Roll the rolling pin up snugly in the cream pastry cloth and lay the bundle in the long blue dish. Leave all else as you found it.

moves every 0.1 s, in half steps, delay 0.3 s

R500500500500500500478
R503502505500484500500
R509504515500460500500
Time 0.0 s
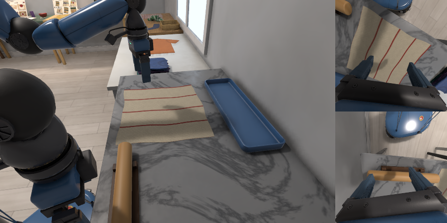C538 R458586289500600500461500592094e384552274 L474573397500600500461500592094e398533383

R515506523500448500500
R518508527500444500500
R519512530500444500500
R522514533500444500500
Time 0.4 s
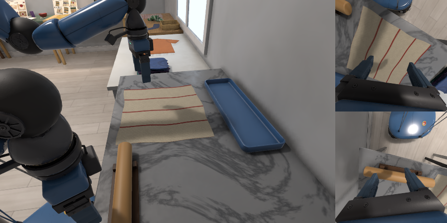C538 R459586292500600500444500583072e385552274 L474573397500600500461500592094e398533383

R522516535500442500500
R520518532500444500500
R518520527502444501500
R515522523502444501500
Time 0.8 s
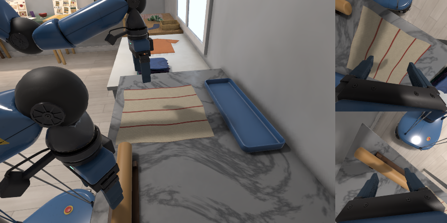C538 R464589299500600500414500551072e390552275 L474573397500600500461500592094e398533383

R510524515501444498500
R504524507501444498500
R499516502500458500500
hold
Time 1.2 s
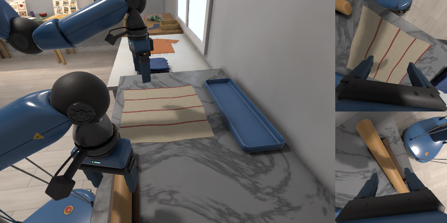C538 R467593304499600500401499515072e394551277 L474573398500600500461500592094e398533383

R500500500
hold
R500500500500500500500
R502516501
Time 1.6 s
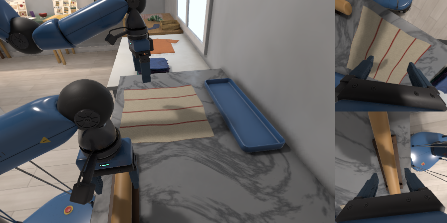C538 R468597305500600500401500485072e394551277 L474573397500600500461500592094e398533383

R504540499500498500500
R502550499
R501546498
R500532500
hold
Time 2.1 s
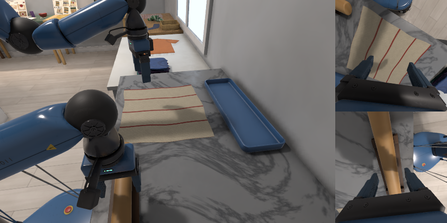C538 R469603305500600500401500484072e394551277 L474573397500600500461500592094e398533383

hold
R500498500500500500460
R500500500500500500460
R500500500500500500460
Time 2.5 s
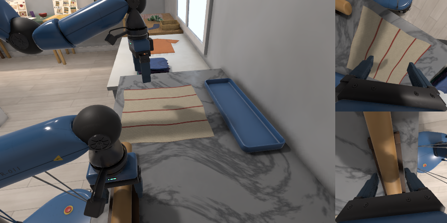C538 R469609305500600500401500484072e394551277 L474573397500600500461500592094e398533383

R498500499500500500460
R498500499500500500460
R500498500500500500490
R500498500500500500490
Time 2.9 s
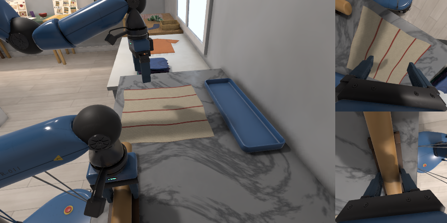C538 R469609305500600500401500484044e394551277 L474573397500600500461500592094e398533383

R500482500500500500490
R500456500
R500438500
R500432500
R500450500
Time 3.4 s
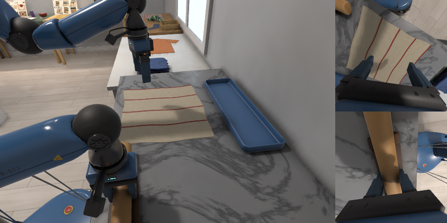C538 R469607305500600500401500484042e394551277 L474573397500600500461500592094e398533383

R500478500
hold
R500498500
hold
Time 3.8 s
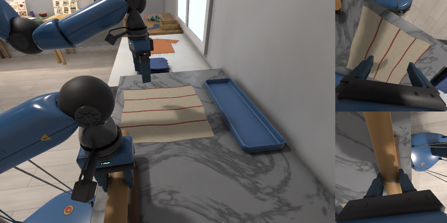C538 R469595305500600500401500484042e395551278 L474573397500600500461500592094e398533383

B501501500
B505503501
B510506503
B514508504
R503500505500500500500 B518511504
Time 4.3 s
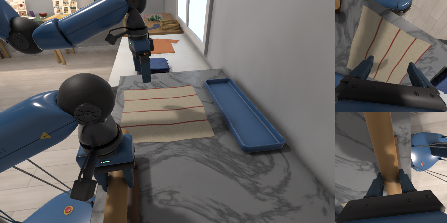C538 R469595305500600500401500484042e396551278 L474573398500600500461500592094e398533384

B522514505
B526516506
B528517507
B530518508
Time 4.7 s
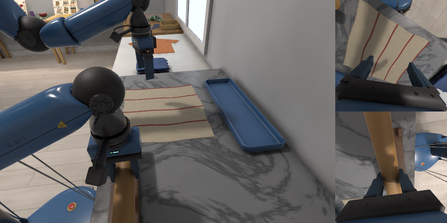C538 R473595311500600500401500483042e400551284 L477573404500600500460500592094e401533389

B532520509
B534521509
B534521508
B534521508
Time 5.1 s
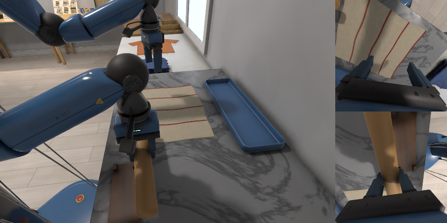C538 R481595326500600500402500481042e409551297 L484573419500600500458500591094e408533403

B533520508
B532519508
B530518508
B528517507
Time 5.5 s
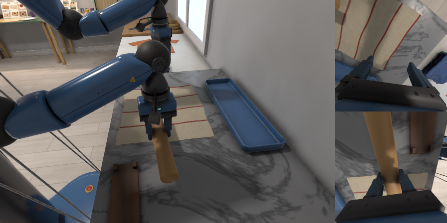C538 R492595345500600500402500479042e420551313 L492573437500600500456500590094e416533419

B525515506
B521513506
B517511505
B513508503
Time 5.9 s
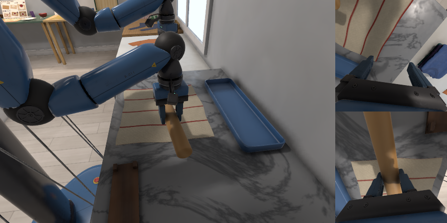C538 R500595361500600500403500476042e429551328 L498573454500600500454500589094e423533433

B509505502
hold
hold
hold
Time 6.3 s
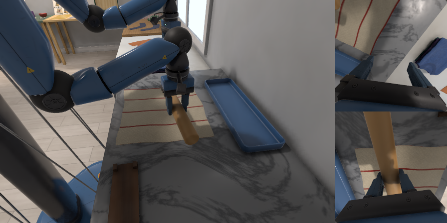C538 R505595371500600500403500475042e434551337 L501574464500600500452500588094e426533442

hold
hold
hold
hold
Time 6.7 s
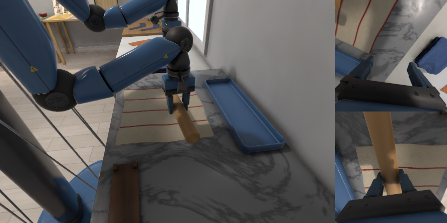C538 R505595372500600500403500475042e435551338 L502573465500600500452500588094e427533443

hold
hold
hold
R486498508500502500500 L482506485500528500460
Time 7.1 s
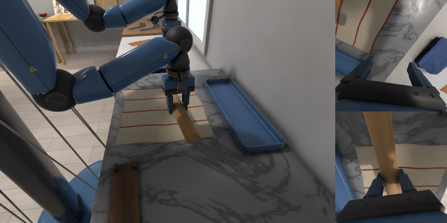C538 R505595372500600500403500475042e435551338 L502573465500600500452500588094e427533443

R474500518500504500500 L464514470500554500460
R466502523500506500500 L448520457500562500460
R458502527500506500500 L440522450500564500500
R452502531500506500500 L434526441500564500460
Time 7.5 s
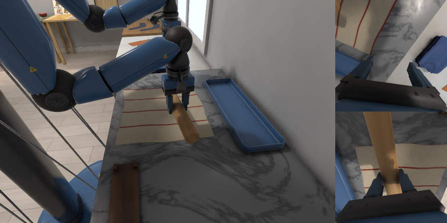C538 R504595373500600500403500475042e434551338 L500574463500600500460500592094e426534442

R449502534 L431526438500562500467
R446504535500504500500 L429528437500562500500
R447502538502506501500 L429528439499562502500
R445504539502506501500 L431530440499562502500
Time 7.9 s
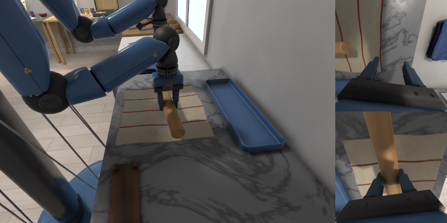C538 R496596379500600500402500480042e430552336 L488579452500600500508500600059e413543436

R446506537500506500500 L431530440500564500500
R451510535500504500500 L429530439500564500500
R457516531502504501500 L431528440499562502500
R466522523502506501500 L436526442499562502500
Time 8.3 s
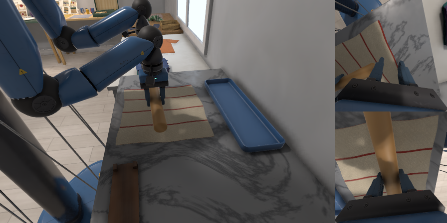C538 R484597387500600500401500484042e426552334 L472585439500600500554500584040e396549430

R475526516500506500500 L443526447498562499500
R486526508 L452522457498562499500
R495524502 L462516469500558500500
R499512502 L479508482500536500500
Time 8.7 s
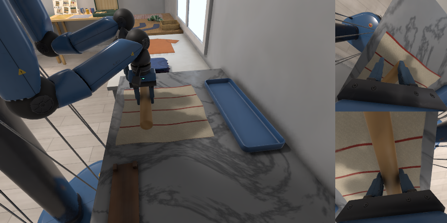C538 R474601394500600500401500488042e424552332 L457592425500600501587500549040e380552427

L494504493499512502500
L500500500
hold
hold
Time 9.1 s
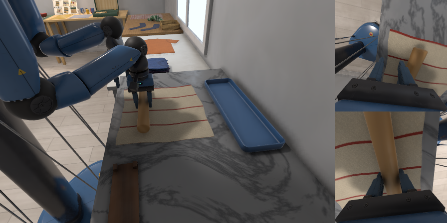C538 R472606395500600500401500489042e424552331 L449595418501600500599499511040e371552428

hold
R501508498
R501516498
R501516498500498500500
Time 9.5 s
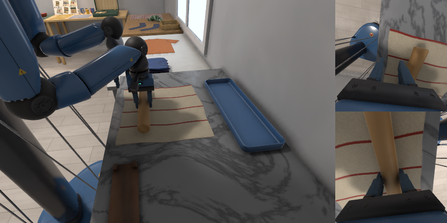C538 R472606395500600500401500489042e424552331 L449596418500600500599500511040e371552428

R500514500500498500515
R500508500
hold
hold
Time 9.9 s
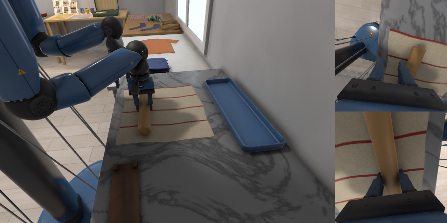C538 R472609395500600500401500489042e424552331 L449596418500600500599500511040e371552428

hold
hold
R500494500
R499472497
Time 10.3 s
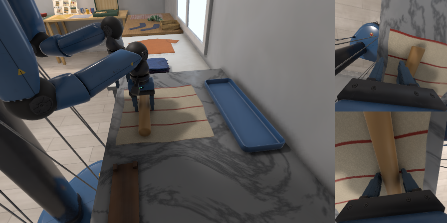C538 R472610395500600500401500488058e424552331 L449596418500600500599500511040e371552428

R496452494 L500502500
R482446474 L498512499
R466454453499500502482 L494524498
R454476436 L493532495
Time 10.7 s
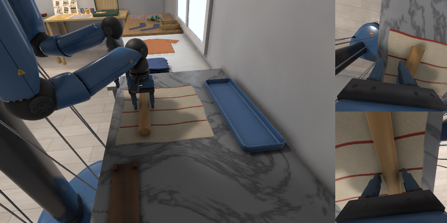C538 R472606395500600500401500488057e424552331 L449596418500600500599500511040e371552428

R448498427500500500500 L495534496
R447510425 L496536499
R448518427 L496538499500498500500
R460534442 L498534499
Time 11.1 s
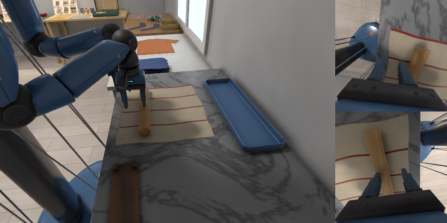C538 R464599384500600500401500488049e418551323 L448602417500600500599500511040e370552428

R472550460 L498526499
R484552479 L499520502
R494544493 L501518503
R501528498 L502514501
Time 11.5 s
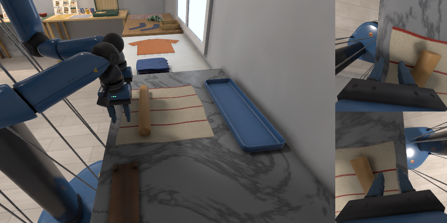C538 R454605369500600500401500488039e405546308 L448609417500600500599500512040e369552428

R500514500 L500510500
R500508500
L498506499500498500500
hold
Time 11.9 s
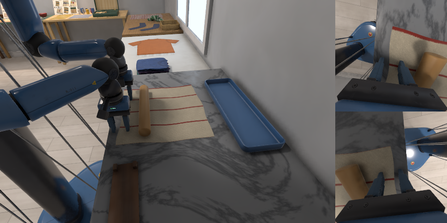C538 R453612368500600500401500488039e403545306 L448613417500600500599500512040e369552428

hold
R504506500499500502490 L504506501499502502490
R508506501499500502480 L508504501499502502480
R513506500 L512504502
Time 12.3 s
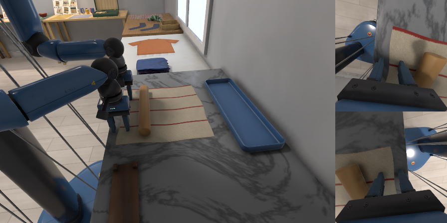C538 R453612368501600500401501488039e403545306 L448613417501600500599499513040e368552428

R513506500499500502477 L512504502499500502470
R511506500 L512504502
R509506499499500502495 L510506502501500503470
R511506500499500502495 L508506501
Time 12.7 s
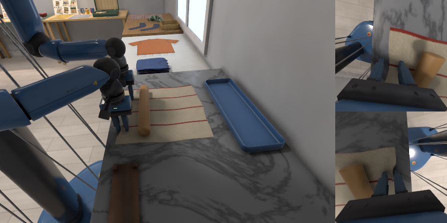C538 R455612368501600500401501489013e403545307 L449613417501600500599499512037e370552428

R511506500 L508506501
R510506502 L508506501
R508502501 L507502503
R513484500 L512484502
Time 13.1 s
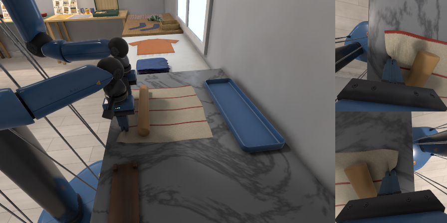C538 R457612368500600500401500488002e404546309 L452613418501600500599499512003e372552428

R519464501 L518462503
R528450504 L528450504
R538450506 L538450506
R553460507 L551460506
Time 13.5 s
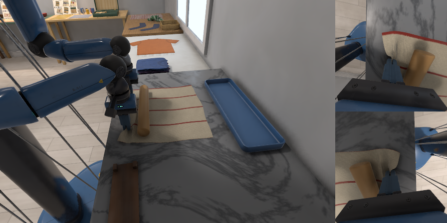C538 R460610368500600500401500488002e404547311 L454610418500600500599500512003e374552428

R562474506 L561472508
R567486508 L567486508
R569496509 L567496508
R567504508 L567504508
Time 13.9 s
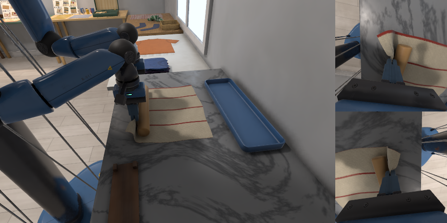C538 R469600370500600500401500488002e407549318 L463600419500600500599500512003e383551427

R564512507 L564512507
R551524506 L551522506
R535530504 L535528504
R513520500 L513520500
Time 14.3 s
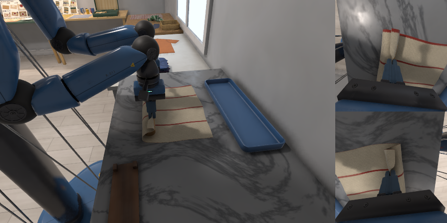C538 R485600371500600500401500488002e417551327 L479600421500600500599500512003e398549426

R493508497500500500513 L492510499499500497514
L485504499
L492500499500500500500
R497500501
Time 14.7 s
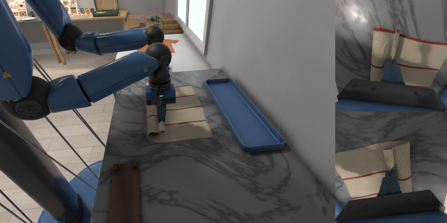C538 R491605372500600500401500488002e423552331 L485605422500600500599500512003e405546426

hold
hold
hold
hold
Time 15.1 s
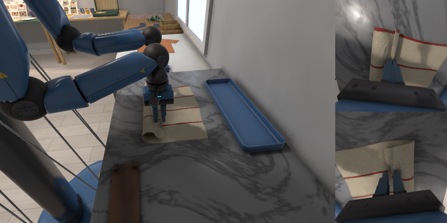C538 R489605372500600500401500488015e422552331 L483605422501600500599500512003e404547426

R502498501501500498524 L502498501500500500524
R518492503 L518492503
R532482506500500500527 L532484506
R515462516500500494500 L523462513500500494500
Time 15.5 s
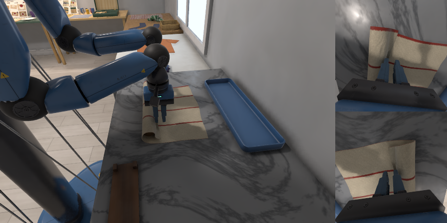C538 R490605372500600500401500488015e422552331 L484605422500600500599500512023e404547426

R484448530500500487500 L500444523503500486500
R444458541501500485500 L474448548502500484500
R414480547502500484500 L455462569502500484500
R404494552502500484500 L448476581501498485500
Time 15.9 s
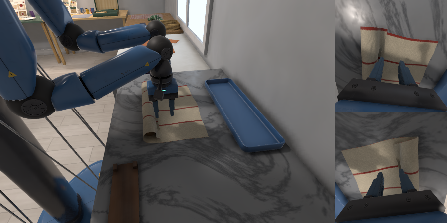C538 R493599375503600500401503488042e424552332 L488599424504600500599496512041e407546426

R406500550503500486500 L452486582503498486500
R410510547503500486500 L455490581503500486500
R416522543503500486500 L458490578504500484500
R440540529503498486500 L464492568504500484500
